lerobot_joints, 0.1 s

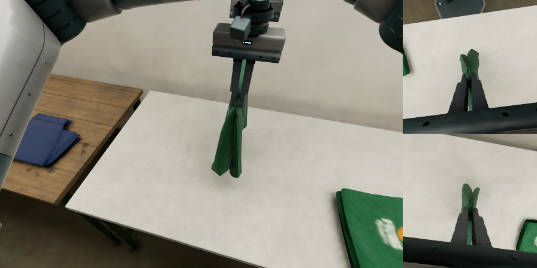R joints 106 20 -94 64 -77 98 -121, 735 -144 428, 0 0 -100, -24 -97 0, 9. L joints 106 5 -85 93 106 -95 76, 521 -90 428, -1 0 -100, 24 97 0, 8. Torso joints 814. Base. Head 0 48. Camera 137 -1 737, 67 0 -75, 0 -100 0
{"right_j1.pos": 105.6, "right_j2.pos": 19.9, "right_j3.pos": -93.9, "right_j4.pos": 64.1, "right_j5.pos": -77.3, "right_j6.pos": 97.6, "right_j7.pos": -121.2, "right_grip.pos": 7, "left_j1.pos": 105.9, "left_j2.pos": 5.2, "left_j3.pos": -85.0, "left_j4.pos": 93.4, "left_j5.pos": 106.4, "left_j6.pos": -95.2, "left_j7.pos": 75.7, "left_grip.pos": 6, "t1.pos": 814.2, "forward.pos": 0.0, "left.pos": 0.0, "turn_left.pos": 0.0, "pan.pos": 0.0, "tilt.pos": 48.0}

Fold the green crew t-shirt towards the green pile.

{"right_j1.pos": 105.7, "right_j2.pos": 20.3, "right_j3.pos": -93.9, "right_j4.pos": 64.9, "right_j5.pos": -77.5, "right_j6.pos": 97.2, "right_j7.pos": -120.4, "right_grip.pos": 6, "left_j1.pos": 106.0, "left_j2.pos": 5.3, "left_j3.pos": -85.0, "left_j4.pos": 93.8, "left_j5.pos": 106.1, "left_j6.pos": -95.2, "left_j7.pos": 74.9, "left_grip.pos": 5, "t1.pos": 814.2, "forward.pos": 0.0, "left.pos": 0.0, "turn_left.pos": 0.0, "pan.pos": 0.0, "tilt.pos": 48.0}
